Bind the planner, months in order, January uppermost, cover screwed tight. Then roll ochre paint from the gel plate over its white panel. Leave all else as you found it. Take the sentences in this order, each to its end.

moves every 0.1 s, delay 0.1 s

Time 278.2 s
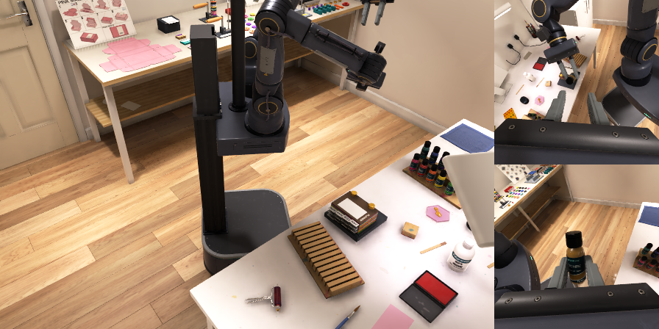C540 R606669557517560578592518465027e527602531 L609624585476573436422525558036e559610659

R533561493494510515500 L498484510495503495500
R531564491491512517500
R528564490488514518500 L498498502
R526566488485516519500
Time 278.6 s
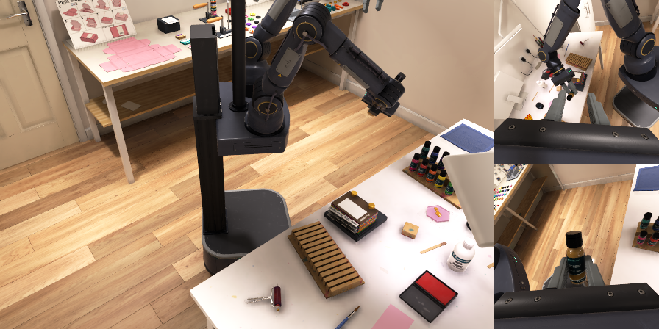C540 R621694554513569571581534452027e553607531 L610617590479569431428537559036e558609662

R525568487482519520500 L498499501500500499500
R525567486478523520500
R526565485475526520500
R527563487473530517500
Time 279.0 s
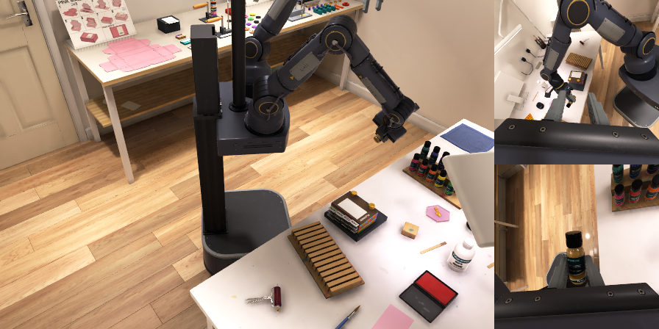C540 R632723548506586550554540426027e574618538 L610617590480570431428537559036e558609662

R528561490472533514500
R526553496474532509500
R523543501478528504500
R515527503485520501500
